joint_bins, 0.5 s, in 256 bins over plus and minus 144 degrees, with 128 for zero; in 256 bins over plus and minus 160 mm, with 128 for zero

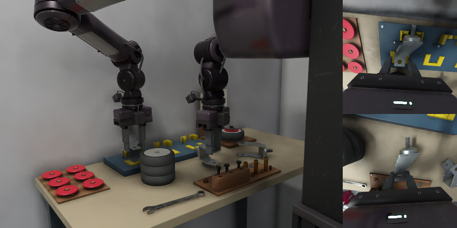R joints 91 3 -125 106 -56 -8 -13, 320 5 909, 0 0 -100, 40 -92 0, 31. L joints 77 41 -104 91 -68 -10 -31, 469 200 909, 0 0 -100, 17 -99 0, 43. Torso joints 860. Base. Camera -447 506 1202, 88 -42 -20, -44 -90 -3

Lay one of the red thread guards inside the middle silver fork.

130 124 133 110 124 140 125 46 132 138 125 133 129 130 110 159 130 128 128 128
